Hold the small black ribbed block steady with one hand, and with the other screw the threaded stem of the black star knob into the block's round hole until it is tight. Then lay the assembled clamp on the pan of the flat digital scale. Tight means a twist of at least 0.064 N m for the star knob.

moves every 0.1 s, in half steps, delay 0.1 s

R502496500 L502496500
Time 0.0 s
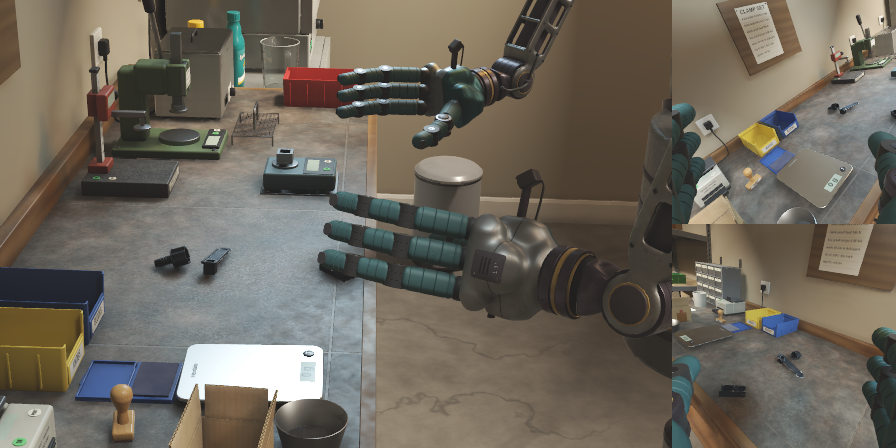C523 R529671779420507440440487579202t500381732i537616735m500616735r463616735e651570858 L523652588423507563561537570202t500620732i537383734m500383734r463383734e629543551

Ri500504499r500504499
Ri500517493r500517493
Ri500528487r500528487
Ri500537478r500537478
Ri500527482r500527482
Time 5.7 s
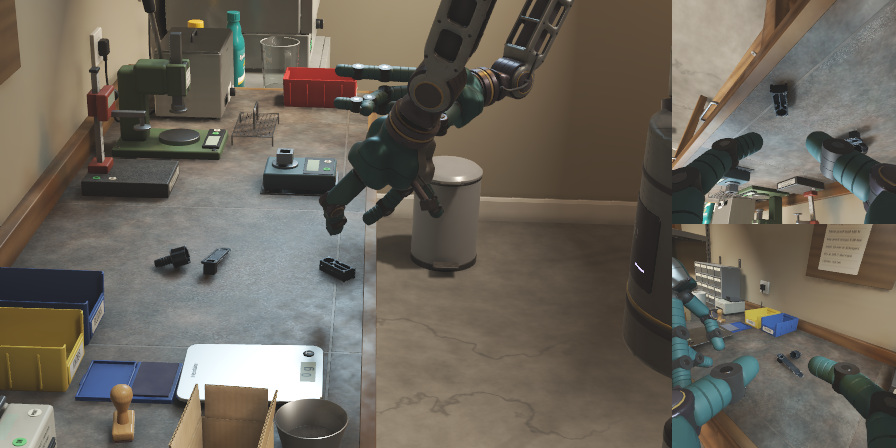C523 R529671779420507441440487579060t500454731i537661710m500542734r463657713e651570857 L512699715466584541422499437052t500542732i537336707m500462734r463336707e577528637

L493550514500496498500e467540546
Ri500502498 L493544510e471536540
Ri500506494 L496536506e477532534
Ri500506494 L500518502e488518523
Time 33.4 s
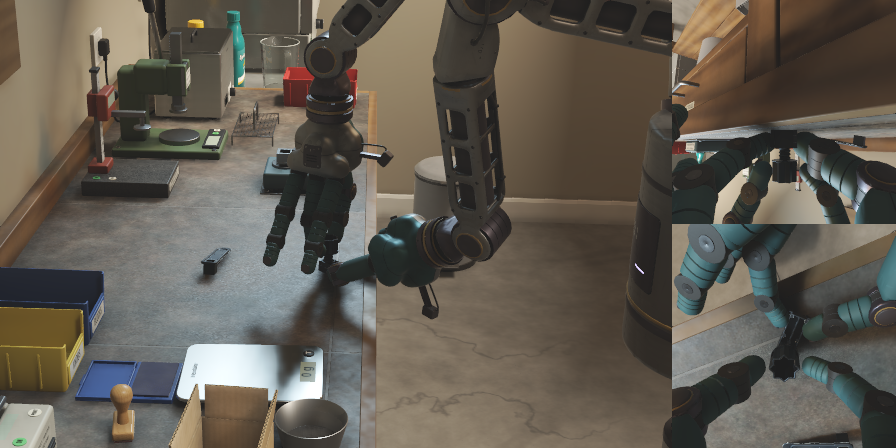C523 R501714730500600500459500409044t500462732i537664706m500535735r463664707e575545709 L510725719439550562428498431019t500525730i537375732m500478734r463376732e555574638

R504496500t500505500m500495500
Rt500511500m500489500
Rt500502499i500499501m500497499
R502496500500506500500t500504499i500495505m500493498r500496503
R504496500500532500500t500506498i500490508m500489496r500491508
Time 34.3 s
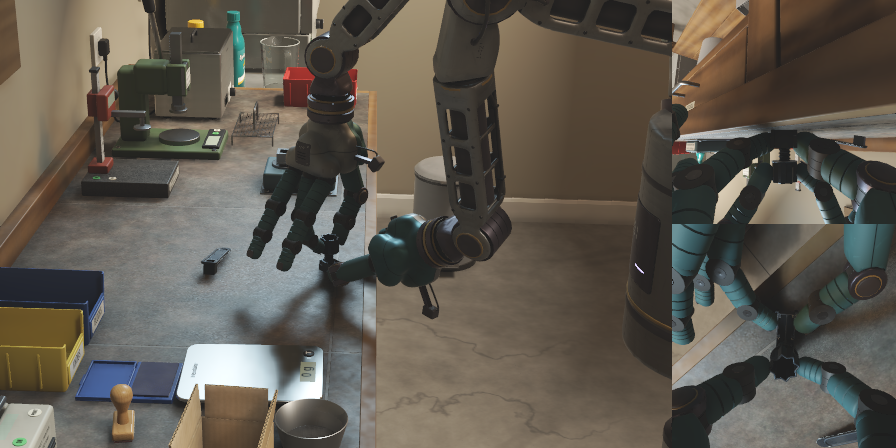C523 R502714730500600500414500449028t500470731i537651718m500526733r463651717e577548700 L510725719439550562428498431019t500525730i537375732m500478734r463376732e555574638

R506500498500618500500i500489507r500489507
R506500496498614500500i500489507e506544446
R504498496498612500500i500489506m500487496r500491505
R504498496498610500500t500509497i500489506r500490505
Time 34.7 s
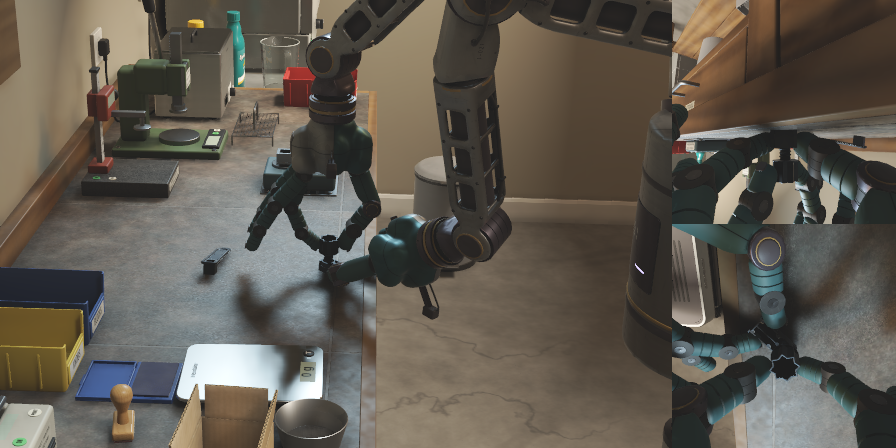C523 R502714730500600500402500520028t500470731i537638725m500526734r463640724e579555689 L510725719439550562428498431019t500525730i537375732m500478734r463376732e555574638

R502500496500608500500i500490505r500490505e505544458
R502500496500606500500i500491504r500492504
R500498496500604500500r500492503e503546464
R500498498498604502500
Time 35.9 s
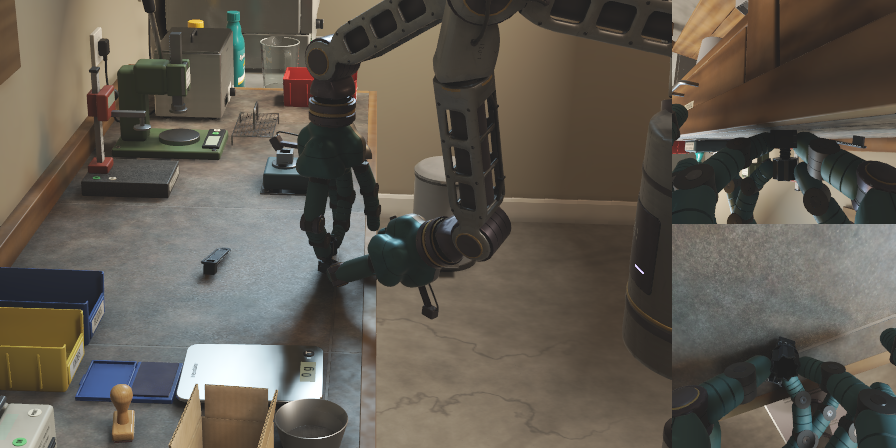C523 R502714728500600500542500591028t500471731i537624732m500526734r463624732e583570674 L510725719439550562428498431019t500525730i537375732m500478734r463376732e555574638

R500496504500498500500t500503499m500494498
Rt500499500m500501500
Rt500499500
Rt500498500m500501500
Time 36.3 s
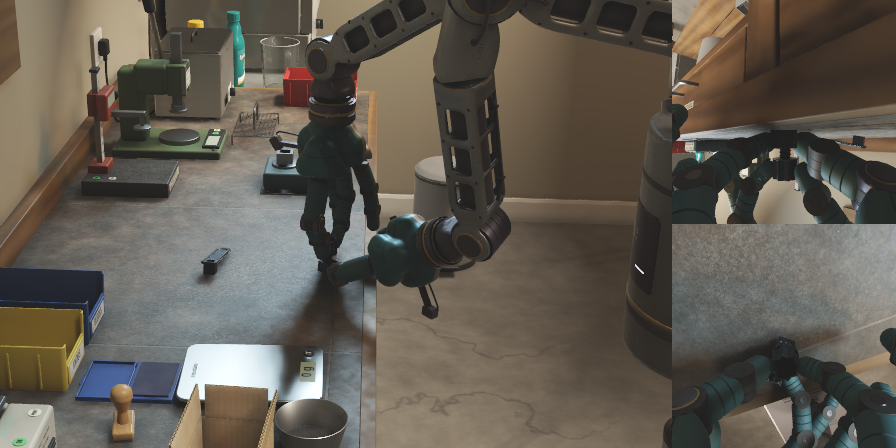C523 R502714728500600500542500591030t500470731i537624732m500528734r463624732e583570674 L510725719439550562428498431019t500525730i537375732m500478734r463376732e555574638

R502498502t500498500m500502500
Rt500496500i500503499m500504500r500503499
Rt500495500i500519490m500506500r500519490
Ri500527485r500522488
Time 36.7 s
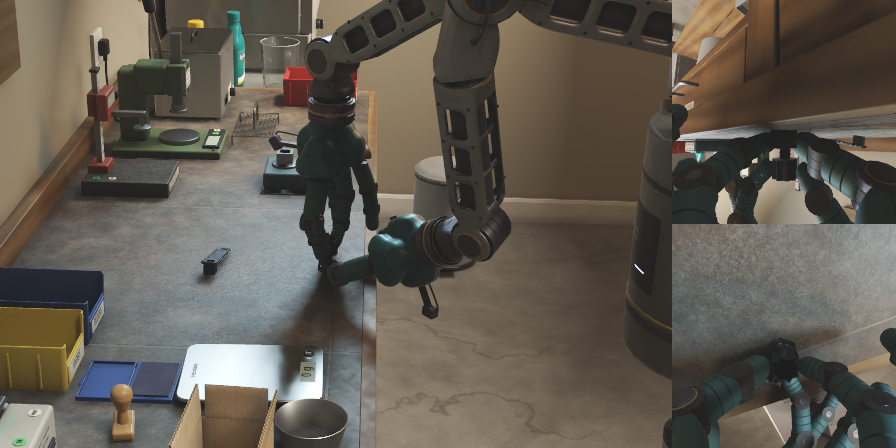C523 R502714728500600500541500591038t500466731i537630730m500532734r463629730e582570674 L510725719439550562428498431019t500525730i537375732m500478734r463376732e555574638

Ri500526484r500522487
Rt500498500i500521485r500518488
Ri500513489r500515489
R502496502500498500500i500509493r500512490
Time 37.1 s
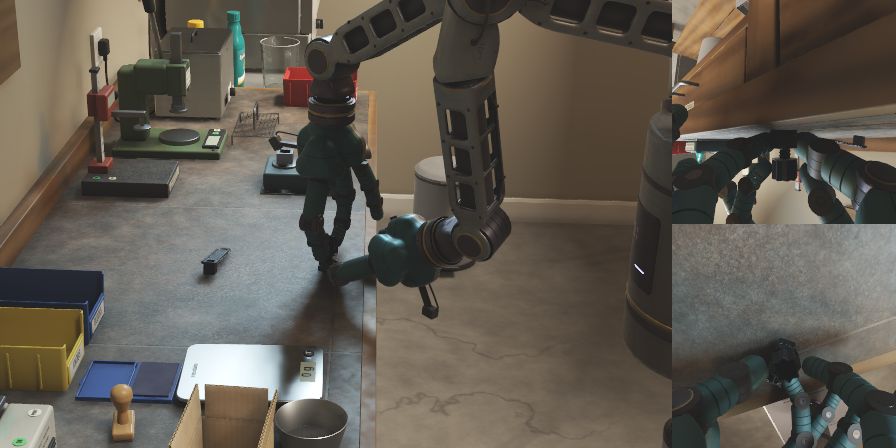C523 R502714728500600500541500591044t500463731i537659711m500535734r463655714e582570674 L510725719439550562428498431019t500525730i537375732m500478734r463376732e555574638

R502494502500476500500r500508493e494502506
R504492502500444500500i500502498r500505496 L504496502
R504490502500418500500e493480520 L504494502
R504488504500404500500i500501499e492474526 L504492502t500484494i500501500
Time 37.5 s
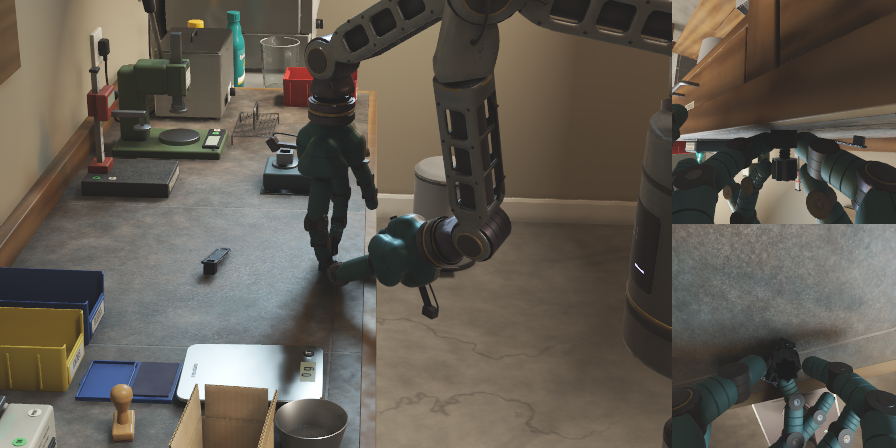C523 R502714728500600501508500600044t500463731i537660710m500535734r463664706e582567676 L510725719440550562428498431019t500525730i537375732m500478734r463376732e555574638

R504486502500398500500i500506494e490472529 L502488502t500489496i500503501m500518493r500503502
R504484504500396500500i500506494e490470533 L500488500t500494498i500504501m500510496r500504502
R504486504500394498500i500505495e487474535 L502488500i500502500r500502501
R502488504500394498500i500506495e487474539 L502490500i500499500
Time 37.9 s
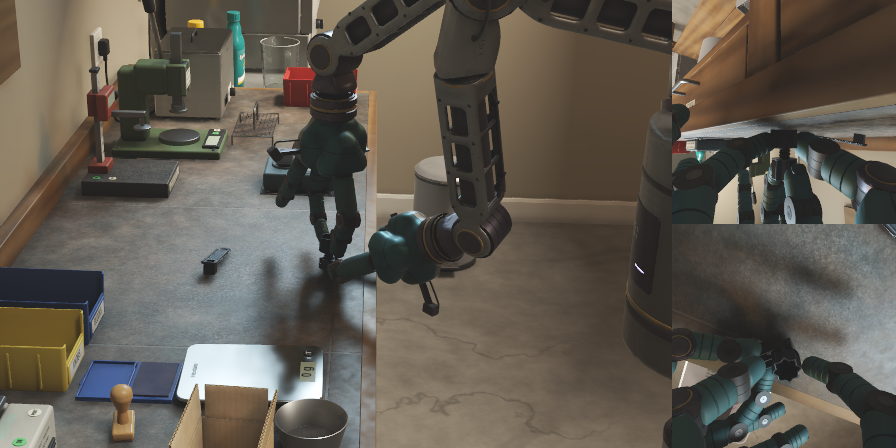C523 R502712729499600500445499584044t500463731i537660710m500535734r463664706e581559682 L510724719440550562428498431020t500525731i537379733m500477734r463378734e555572638

R500488504500394500500e487472541 L502488502r500498499
R502488504500394498500i500504496e487472543 L502490502
R502488504502392498500e487472545 L502488502
R500488502502388500500i500499501e489472547 L502488500
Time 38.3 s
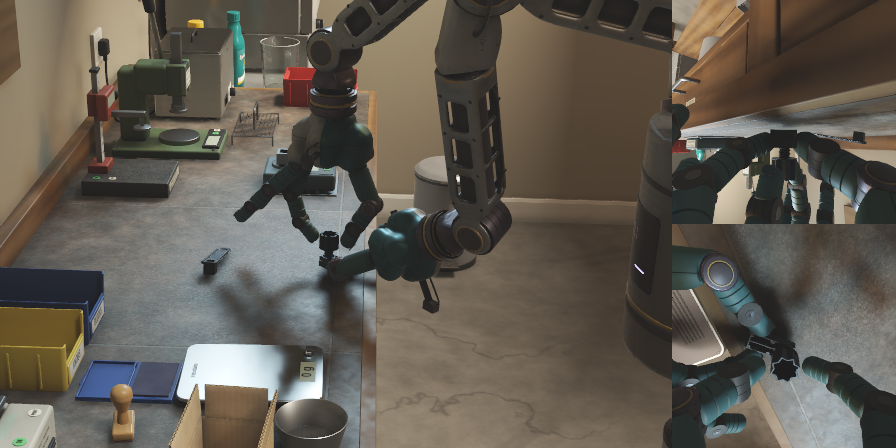C523 R502710729500600500402500521044t500463731i537665706m500535734r463664707e580551691 L510722719440550562428498431020t500525731i537377733m500477734r463377733e555570638

R502488502500386500500e488474551 L502488500
R500488502500384500500e488476553 L502488500i500499499m500512496r500499499
R498488502500386500500e488478555 L502488502
R500492500500398500500e488482551 L502490502
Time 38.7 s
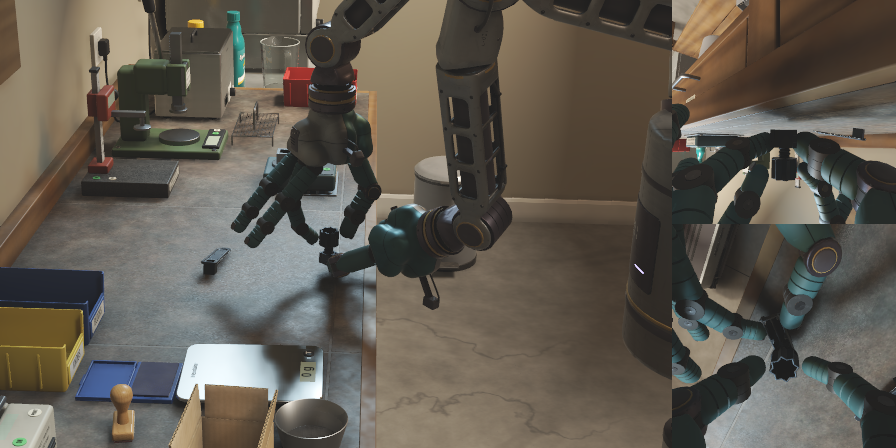C523 R502709730500600500419500441044t500463731i537664707m500535734r463664707e578544702 L510720719440550562428498431020t500525731i537377733m500477734r463377732e556568638

R500492502500414500500e489488543 L502490502
R500492502500448502500
L502496500
hold
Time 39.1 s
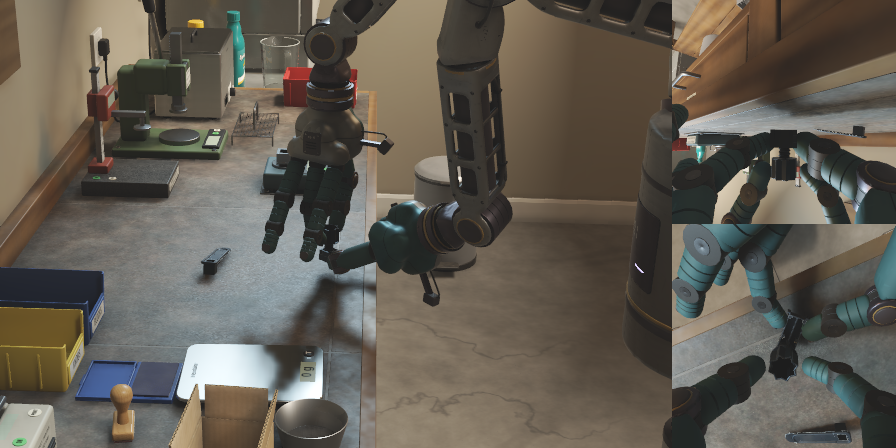C523 R501708730500600500461500408044t500463731i537664707m500535734r463664707e578541709 L510719719440550562428498431020t500525731i537376732m500477734r463376732e556568638

R504498500
R504498500500502500500
hold
Rt500501500m500498500
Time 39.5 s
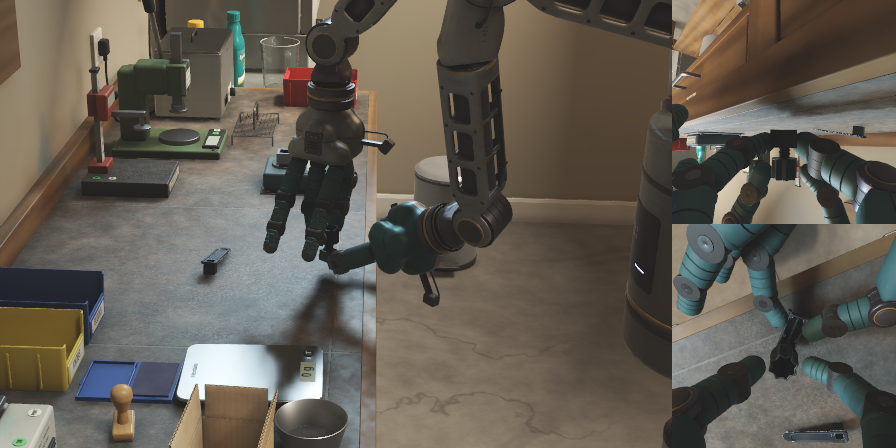C523 R501708730500600500459500409044t500463731i537664707m500535734r463664707e578541709 L510719719440550562428498431020t500525731i537376732m500477734r463376732e556568638

R504496500t500507500m500493500
Rt500511500m500489500
R504498500t500511500m500490500
R504498500t500501500i500499501m500497499r500499501
Rt500503498i500495504m500492496r500492507
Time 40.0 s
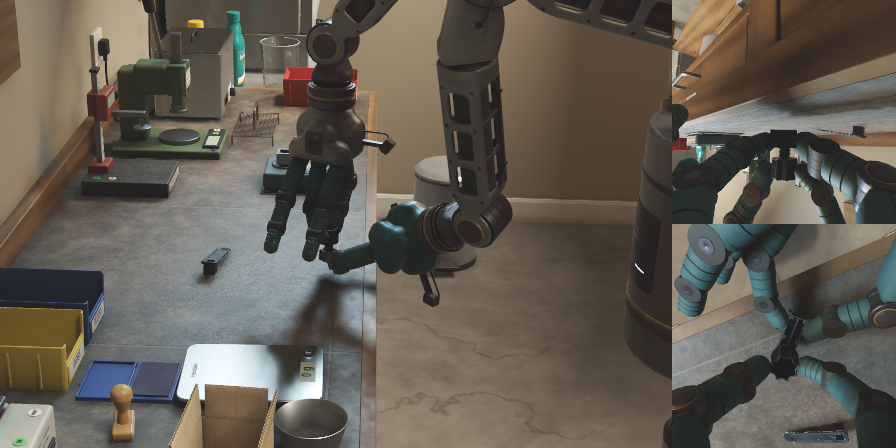C523 R502708730500600500459500409030t500470732i537664707m500528735r463664707e578541709 L510719719440550562428498431020t500525731i537376732m500477734r463376732e556568638

R504496500500504500500t500507497i500490509m500486494r500490508
R504496500500530500500t500508497i500490508r500490508
R504498500500562500500t500509497i500490508m500486496r500490508
R504498500500592500500t500509497i500490508r500490507e502532450
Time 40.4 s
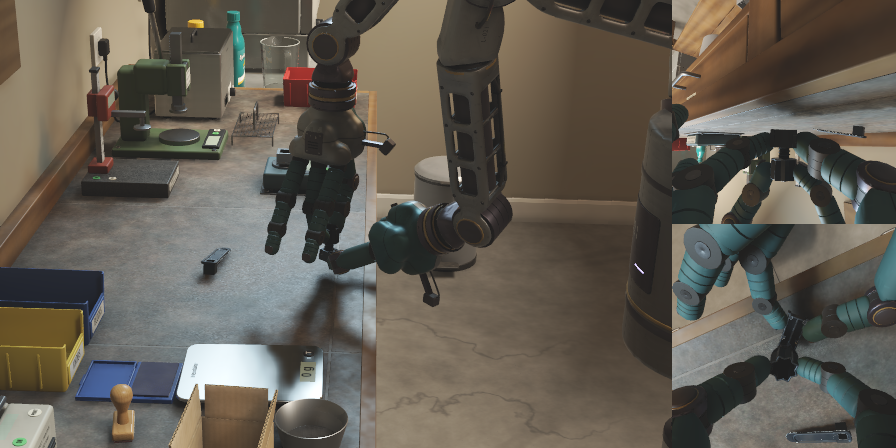C523 R502708730500600500447500415026t500470731i537654715m500525733r463654715e578541706 L510719719440550562428498431020t500525731i537376732m500477734r463376732e556568638

R504498500500608500500i500490507r500489507
R504498500500616500500i500489507r500489507e502544438
R506498500500616498500i500493504r500489506
R504498498500614498500i500492505r500489506e502548444 Lt500493498m500513496
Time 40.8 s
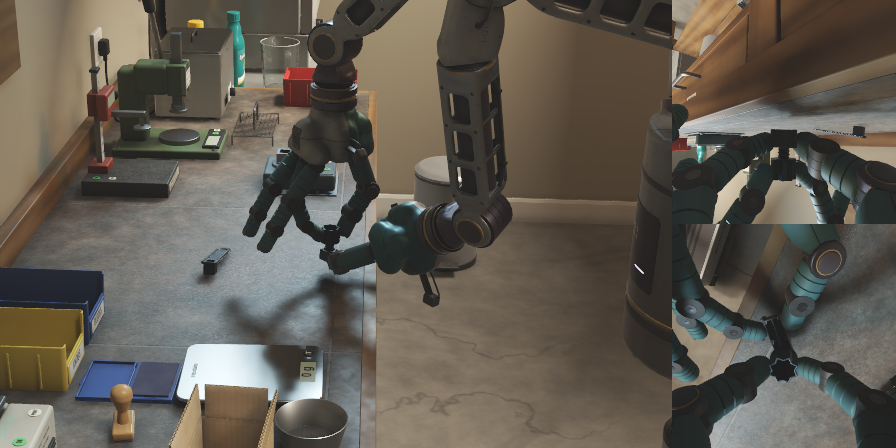C523 R502708730499600500403499477026t500471731i537641724m500525733r463641724e580548694 L510719719440550562427498431020t500525731i537376732m500477734r463376732e556568638

R504500498500612500500i500492505r500489506 Lm500514495r500499500
R504500498500610500500r500489505e503548454 Lt500490497m500518494
R504500498498608500500 Lt500491497i500501500m500514495r500501501
R504500498498606500500e501548464 Lt500489496m500517494r500501501
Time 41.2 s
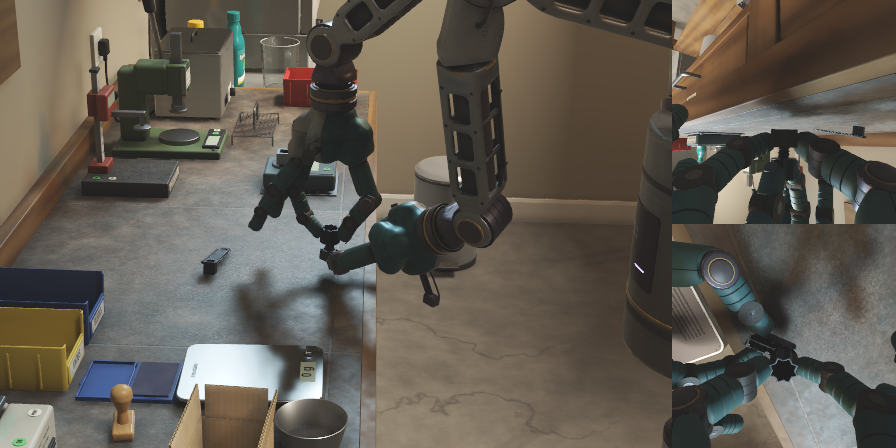C523 R503708729500600500422500563026t500471731i537633729m500525734r463626731e582556684 L510719719440550562427498431020t500526731i537376732m500478734r463375732e556568638

R502498498500604500500 Lt500488495m500519492
R502498498500604500500e502544468 Lt500485494i500499500m500523490
R502500498500602502500 Lt500484493m500526489
R502500500498600502500e500538478 Lt500483494
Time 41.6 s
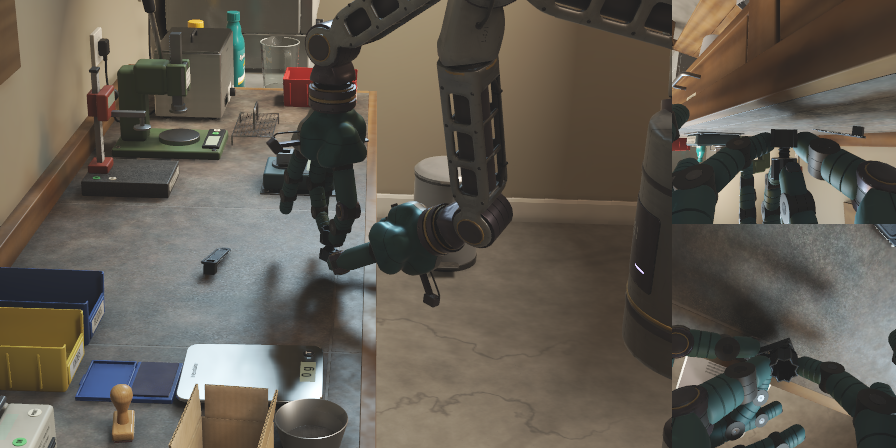C523 R502708729500600501487499599026t500471731i537633729m500525734r463624732e583563676 L510719719440550562428498431019t500525731i537376732m500478734r463376733e556568638

R502500500498592502500 Lm500526489
R502500500500578500500e494522496
R502500500500546500500
hold
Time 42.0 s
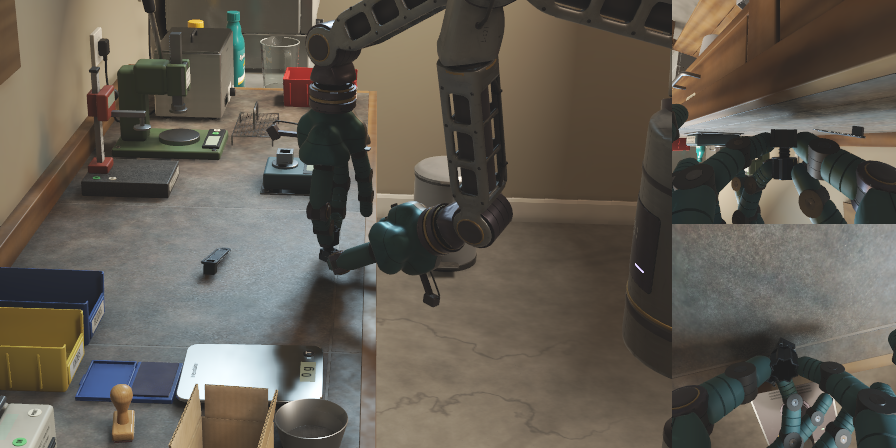C523 R502708728500600500541499591026t500472731i537633729m500525734r463624732e584567674 L510719719440550562428498431019t500525731i537376732m500478734r463376733e556568638

hold
hold
Rt500505499m500490497
Rt500502499m500497499
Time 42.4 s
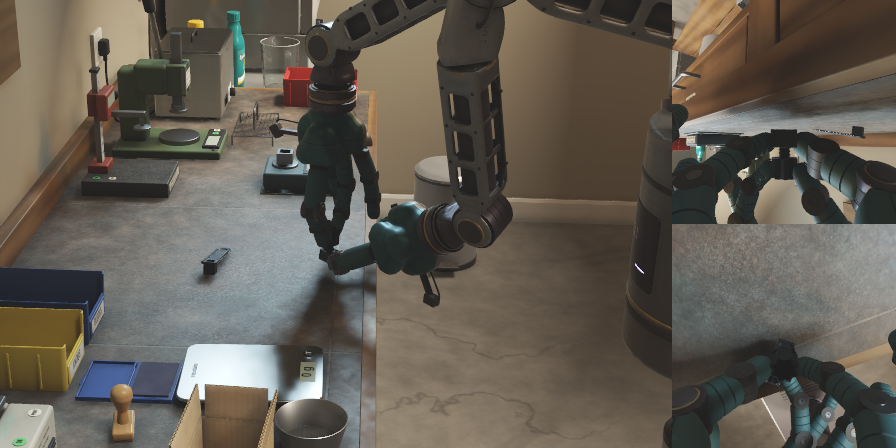C523 R502708728500600500541500591026t500472731i537633729m500526734r463624732e584566674 L510719719440550562428498431019t500525731i537376732m500478734r463376733e556568638

Rt500499500m500501500
Rt500498500m500501500
Rt500497500m500501500
R502498500t500497500m500501500
Rt500494500i500509495m500506499r500511495 Lt500490496i500501501m500518493r500501500
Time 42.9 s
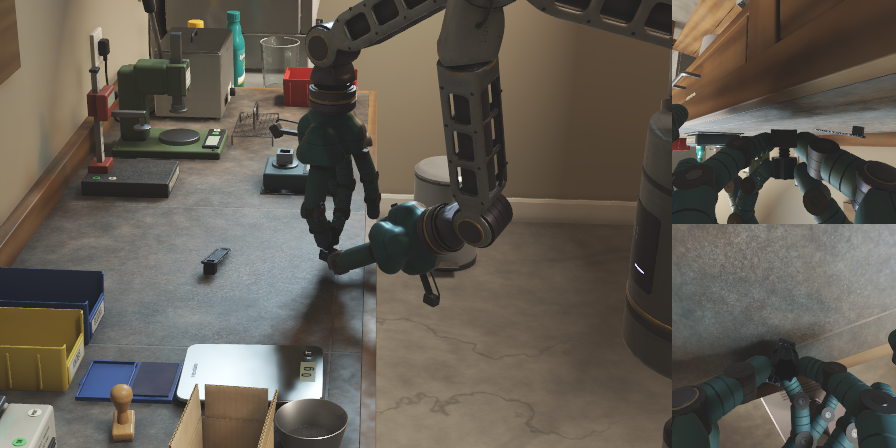C523 R502708728500600500541500591032t500469731i537633729m500529734r463624732e584566674 L510719719440550562428498431019t500525731i537376732m500478734r463376733e556568638

Rt500495501i500517489m500507500r500521489 Lt500495498i500503501m500510497r500502501
Rt500496501i500516489m500507500r500522488 Li500502500r500501500
Rt500497501i500514490m500502501r500521486 Lt500494498i500500499m500511496
Ri500515488r500518487 Li500498499r500499499
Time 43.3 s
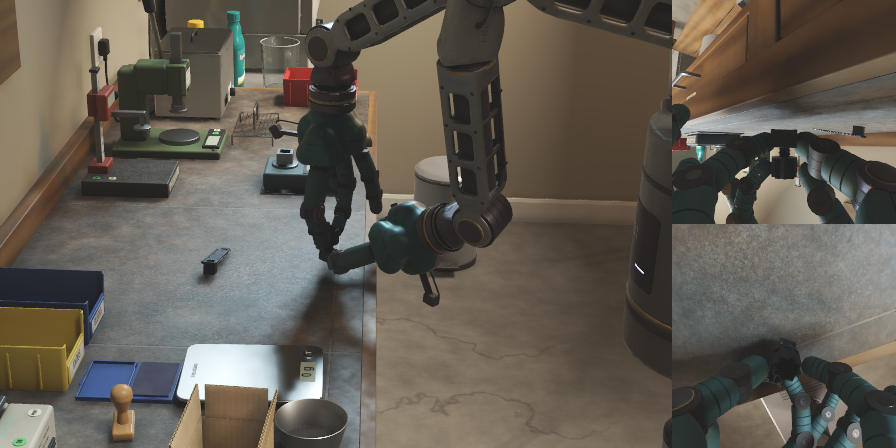C523 R502709728500600500541500591043t500464732i537650718m500536734r463648719e584566674 L510719719440550562428498431020t500526731i537378733m500477734r463378733e556568638

Ri500513489r500514489
R502496502500492500500i500509492r500510493
R504496502500464500500i500505496r500505496
R504494502500432500500r500503498
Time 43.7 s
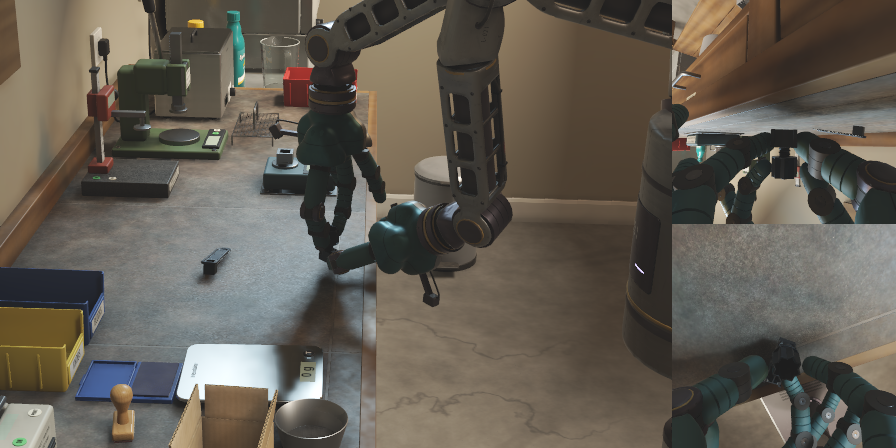C523 R502708728500600500537500593044t500463732i537662708m500535735r463663708e584565675 L510719719440550562428498431020t500526731i537376732m500477734r463377732e556568638

R506494502500408500500e490476527
R504492504500398500500
R504494502500394500500e488476533
R502494502500394500500
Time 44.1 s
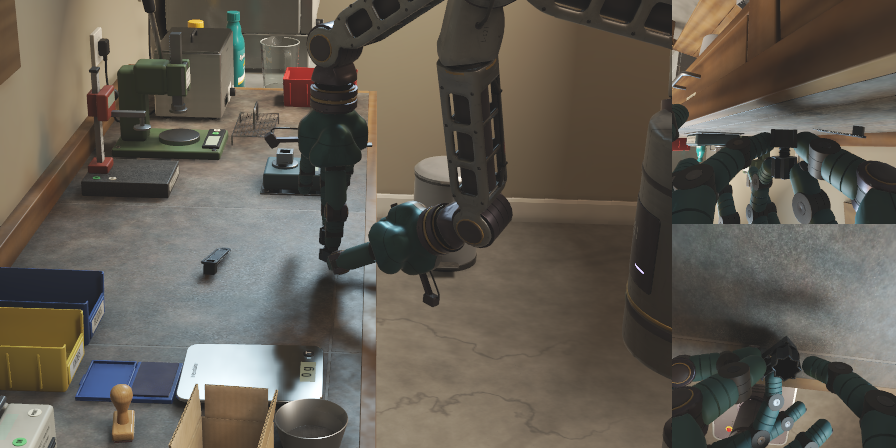C523 R503708729499600500462500593044t500463732i537664707m500535735r463664707e583558681 L510719719440550562428498431020t500526731i537376732m500477734r463377732e556568638

R502496504500394498500e485478539
R502496504500394498500
R502494504500394500500e485478543
R502494504500392500500
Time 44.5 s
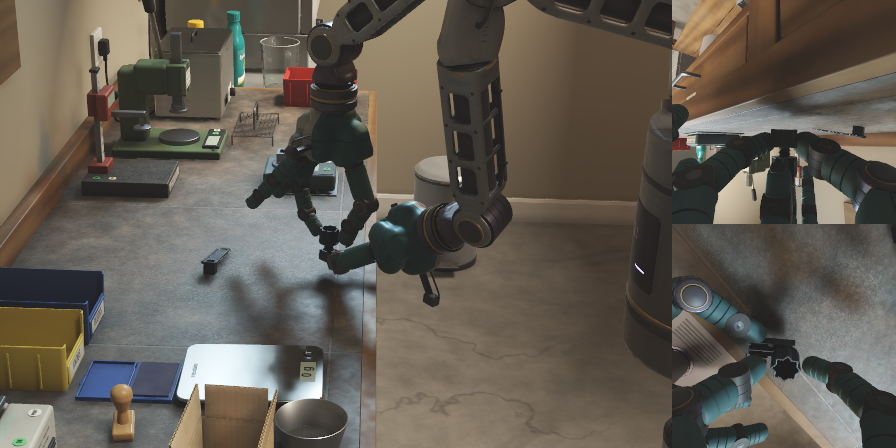C523 R503708729500600500412500548044t500463732i537664707m500535735r463664707e581551690 L510719719440550562428498431020t500526731i537376732m500477734r463377732e556568638

R502494504500390500500
R500496502502388500500e486478553
R500496502502386500500e486482551
R502498500502384500500e484486551
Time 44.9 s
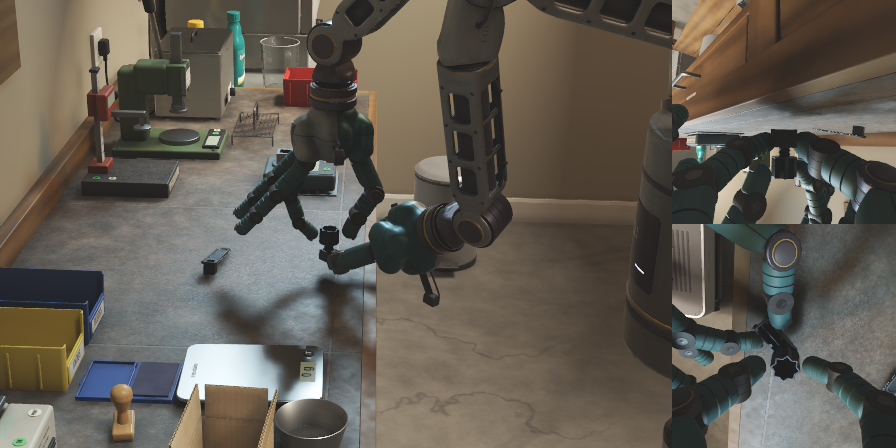C523 R502708730500600500409500459044t500463732i537664707m500535735r463664707e579544701 L510719719440550562428498431020t500526731i537376732m500477734r463377732e556568638

R500496502500390500500
R500498502500404500500e486492549
R500498502500432500500
R502498500500466502500 L502496500
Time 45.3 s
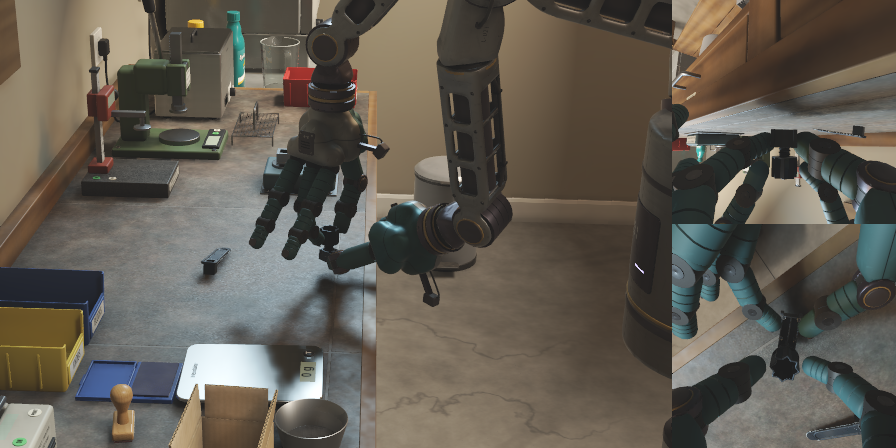C523 R502708730500600500452500412044t500463732i537664707m500535735r463664707e577540711 L510719719440550562428498431020t500526731i537376732m500477734r463377732e556568638

hold
hold
hold
R502496500t500502500m500497500
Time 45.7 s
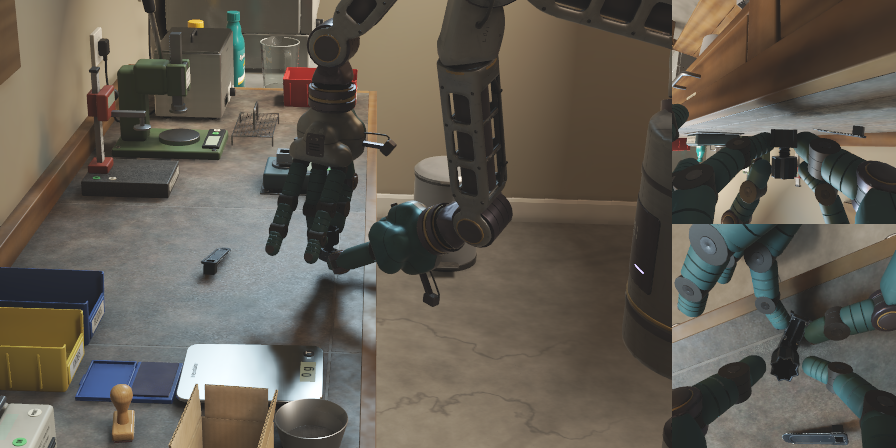C523 R502709730500600500460500408044t500463732i537664707m500535735r463664707e577540712 L510719719440550562428498431020t500526731i537376732m500477734r463377732e556568638

Rt500508500m500492500
R502496498t500503500m500498500
Rt500503499i500499501m500495498r500498501
Rt500501500i500500499m500498500r500500499
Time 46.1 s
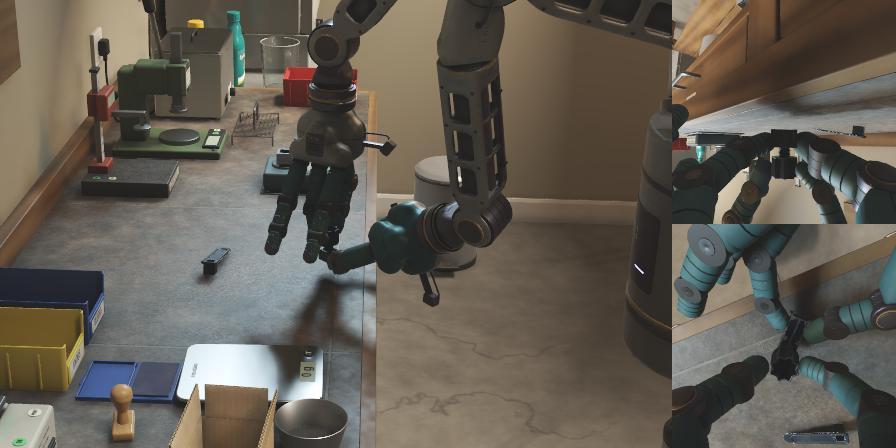C523 R502709730500600500459500409035t500468732i537664707m500530735r463664707e578540712 L510719719440550562428498431020t500526731i537376732m500477734r463377732e556568638

Rt500504500m500495500r500501499
hold
Rt500504500m500495500
Rt500501500i500506495m500496499r500498502
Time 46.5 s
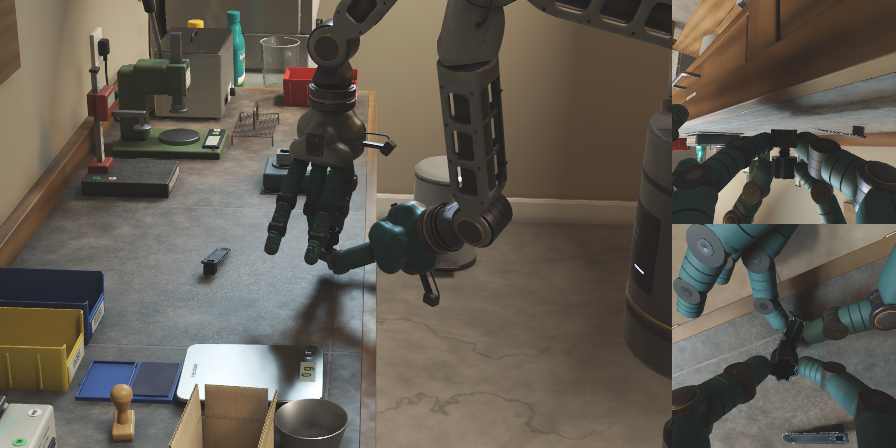C523 R502709729500600500459500409029t500470732i537657713m500527735r463665706e578540711 L510719719440550562428498431020t500526731i537376732m500477734r463377732e556568638

Rt500504498i500502498m500491497r500493506
Rt500508497i500496503m500486495r500490508
Rt500509497i500489509m500486495r500490508
Rt500510497i500490508m500485495r500490508
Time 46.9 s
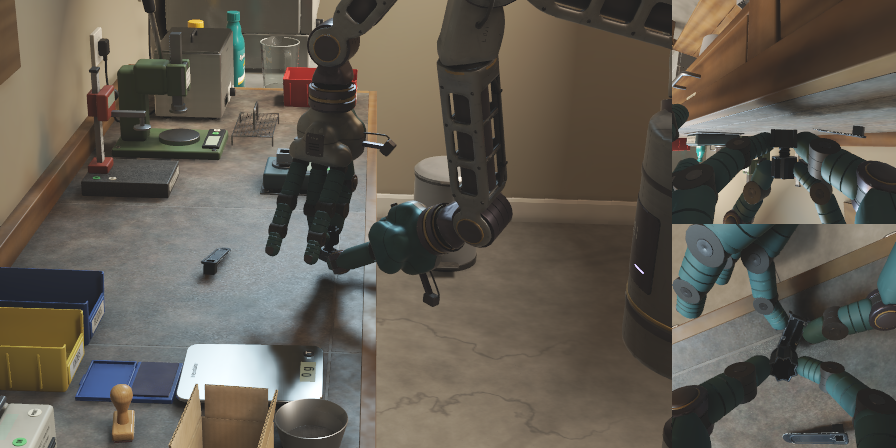C523 R502709729500600500459500409026t500471731i537655715m500525734r463655714e578540711 L510719719440550562428498431020t500526731i537376732m500477734r463377732e556568638

Ri500490507r500490507
R502496500500504500500i500492506r500489507
R504496502500530500500i500491506m500484495r500489507
R504498502500562500500i500492505m500484494r500489507e499522464
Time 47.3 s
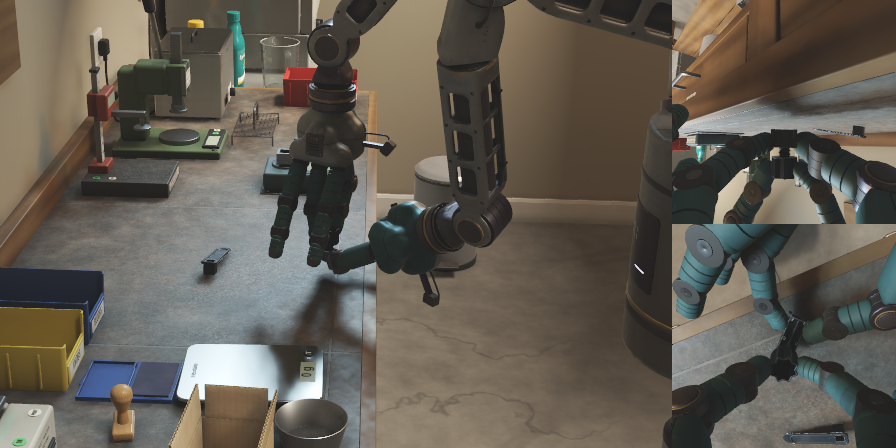C523 R502709729500600500457500410026t500471731i537646722m500525734r463644722e578540711 L510719719440550562428498431020t500526731i537376732m500477734r463377732e556568638

R506498500500592500500i500497502r500489506
R506498500500608500500r500489506e502536440
R506498498500616500500r500491504
R504500498500618500500r500492504e502546438
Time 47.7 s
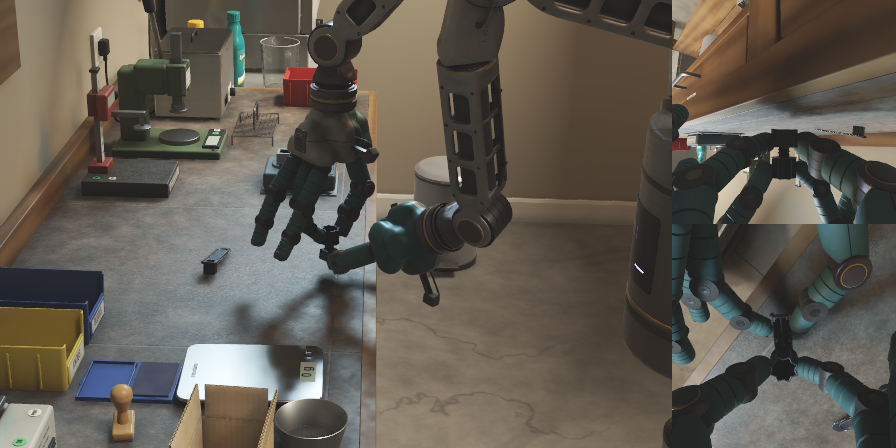C523 R502708730499600500410500457026t500471731i537638727m500525734r463631729e579544699 L510719719440550562427498431020t500526731i537376732m500477734r463377732e556568638

R504498498498616498500
R506498498498612498500e502548448 Lt500493498m500512496
R506500498500608500500 Lt500491497i500499500m500514495r500499500
R504500498500606500500e503546454 Lt500492498m500512496
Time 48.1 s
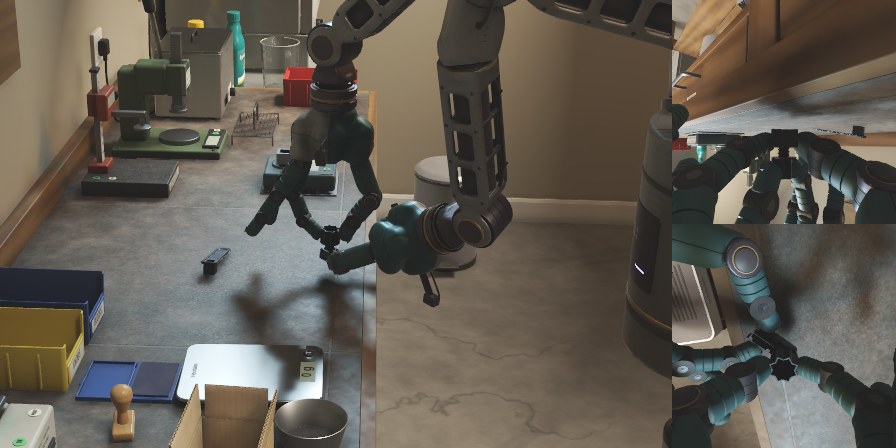C523 R503708729500600500407500538026t500471731i537640726m500525734r463625732e581552688 L510719719440550562427498431020t500526731i537376732m500478734r463377732e556568638

R504500496500606500500 Lt500490496m500515494
R504500498498606500500e501546464 Lt500488496m500518493
R504500498498604500500 Lt500486494m500522491
R502500498498602500500 Lt500484494i500501500m500524490
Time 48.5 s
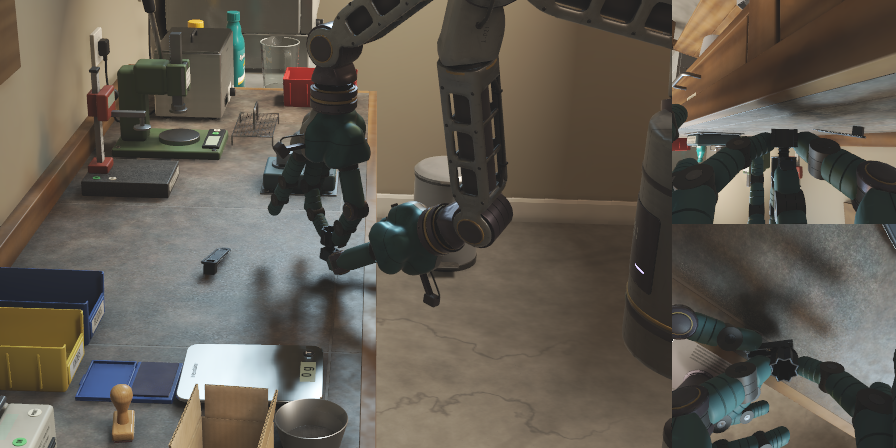C523 R503709729500600500469500595026t500471731i537640726m500525734r463625732e583560679 L510719719440550562428498431019t500525731i537375732m500478734r463375732e556568638

R502500498500600500500e500540476 Lm500526489
R502502498500592500500 Lt500484494
R502500498500578502500e501534480
R502500500500546502500
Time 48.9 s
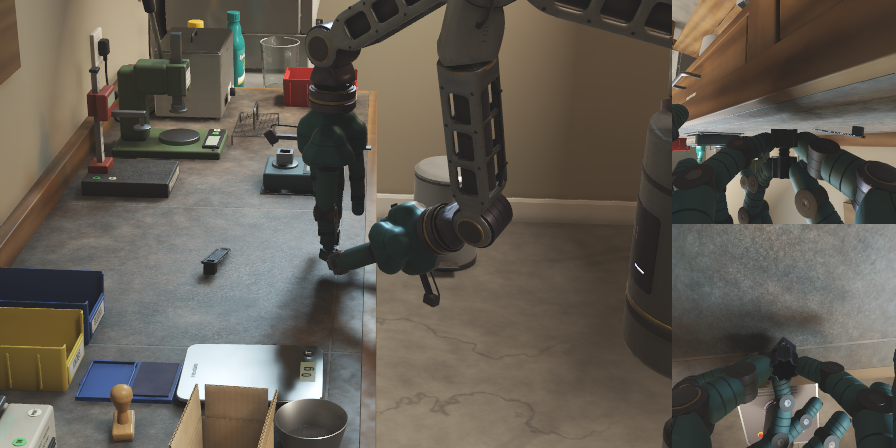C523 R502709728500600500535500594026t500472731i537640726m500525734r463625732e584566675 L510719719440550562428498431019t500525731i537376732m500478734r463375732e556568638

hold
hold
Rm500485495
Rt500504499i500501499m500493498
